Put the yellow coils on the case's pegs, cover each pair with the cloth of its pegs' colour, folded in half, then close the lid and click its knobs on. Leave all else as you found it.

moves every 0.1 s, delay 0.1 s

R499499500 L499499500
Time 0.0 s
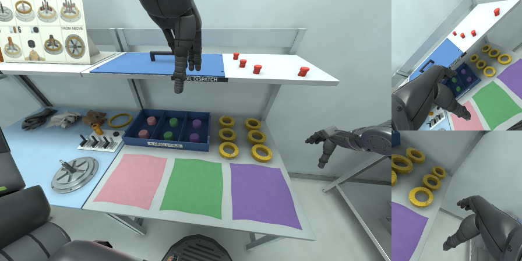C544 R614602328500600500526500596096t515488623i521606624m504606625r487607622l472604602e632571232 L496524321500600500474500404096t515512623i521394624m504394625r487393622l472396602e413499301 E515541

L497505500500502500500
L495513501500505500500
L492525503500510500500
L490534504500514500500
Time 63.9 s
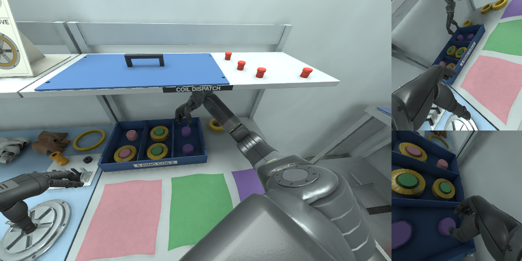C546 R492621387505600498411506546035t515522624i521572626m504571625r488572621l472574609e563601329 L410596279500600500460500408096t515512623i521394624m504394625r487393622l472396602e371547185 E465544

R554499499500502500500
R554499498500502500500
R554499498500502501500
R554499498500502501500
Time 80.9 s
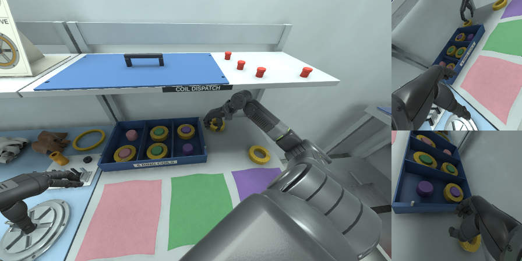C546 R530621374503600498412503548036t515522624i521572625m504573625r488573621l473575609e601592307 L410596279500600500460500408096t515512623i521394624m504394625r487393622l472396602e371547185 E465544

R551501479500503500500e518512458
R551501479500503500500
R552501479500503500500
R551500480500502500500
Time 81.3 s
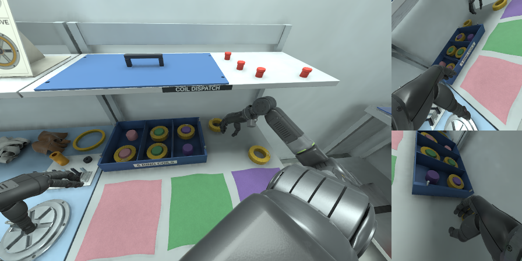C546 R550621366501600500414501552036t515522624i521572625m504573625r488573621l473575609e607597291 L410596279500600500460500408096t515512623i521394624m504394625r487393622l472396602e371547185 E465544

R551501480500502500500
R549506480500503500500
R547514481499503500500
R537524485499502500500
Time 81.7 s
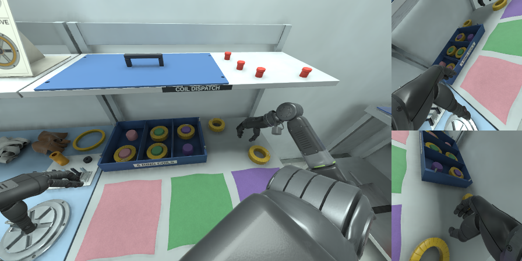C545 R570622359500600501416500555036t515522624i521572625m504573625r488573621l473575609e608601277 L410596279500600500460500408096t515512623i521394624m504394625r487393622l472396602e371547185 E465544

R521532492
R508534497
R501530500
R499523500
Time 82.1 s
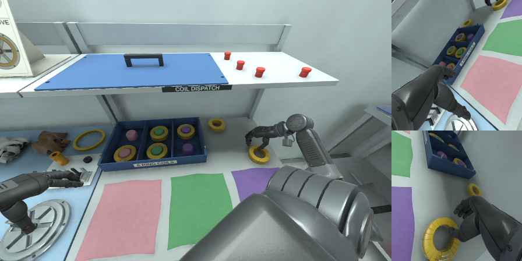C545 R578634355500600500417500555036t515522624i521572625m504573625r488573621l473575609e605605271 L409596279500600500460500408096t515512623i521394624m504394625r487393622l472396602e371547185 E465544

R499518500
R499511500
hold
R499501501
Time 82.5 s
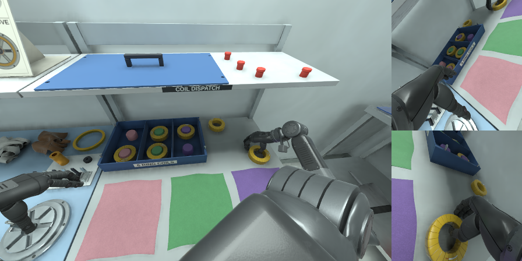C545 R578640355500600500417500555036t515522624i521572625m504573625r488573621l473575609e604607270 L410596279500600500460500408096t515512623i521394624m504394625r487393622l472396602e371547185 E465544

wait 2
R499499500
hold
R499500500
R499500501
hold
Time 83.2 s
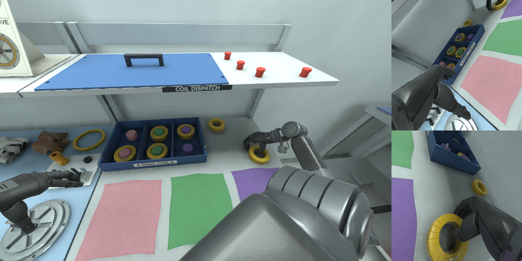C545 R578641355500600500417500555036t515522624i521572625m504573625r488573621l473575609e604607270 L410596279500600500460500408096t515512623i521394624m504394625r487393622l472396602e371547185 E465544

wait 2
Rt500502500i500499500m500498500r500498500l500497500
Rt500507500i500493500m500492500r500493500l500491500
Rt500511500i500490500m500489500r500489500l500488500
Rt500511500i500490500m500488500r500489500l500488500
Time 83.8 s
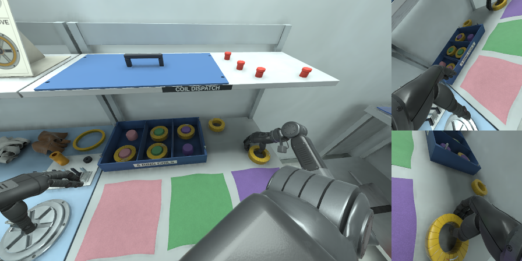C545 R578641355500600500417500555024t515527624i521567625m504566625r488566621l472567609e604607270 L410596279500600500460500408096t515512623i521394624m504394625r487393622l472396602e371547185 E465544

Rt500505500i500495500m500499500r500496500l500497500
Rt501511496i500495498m500498498
Rt504531485i499485494m501492495
Rt507546471i499475488m501486493
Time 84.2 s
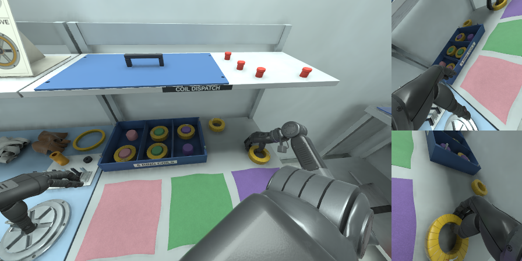C545 R578641355500600500417500555016t515533623i521564625m504565625r488562621l473564609e604607270 L410596279500600500460500408096t515512623i521394624m504394625r487393622l472396602e371547185 E465544

Ri499474488m501485493
Rt508545471i500470487m500482493r500497500l500497500
Ri500470486m501481492r500496500l500496500
hold
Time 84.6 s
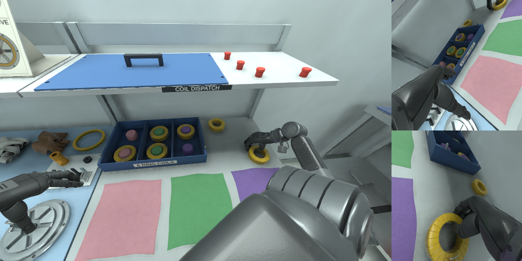C545 R578641355500600500417500555014t515535623i521564625m504565625r488561622l473562609e604607270 L409596279500600500460500408096t515512623i521394624m504394625r487393622l472396602e371547185 E465544

Rm501481492r501493497
hold
hold
hold
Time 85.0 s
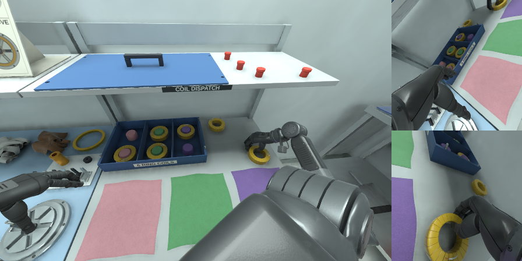C545 R578641355500600500417500555014t515535623i521564625m504564625r488559621l473560609e604607270 L410596279500600500460500408096t515512623i521394624m504394625r487393622l472396602e371547185 E465544

hold
hold
R499498500
R499495500
